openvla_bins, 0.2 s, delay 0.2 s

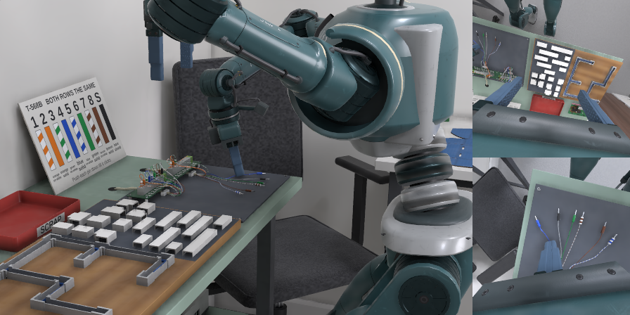R 6 29 1789, 23 92 31, 10 30 -95, 0. L -110 -156 1353, 0 96 29, -35 27 -90, 110. Base. Camera 1376, 1 -96 -29

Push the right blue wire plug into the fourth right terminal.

128 128 128 128 128 128 25 128 128 128 128 128 128 255 128 128 128
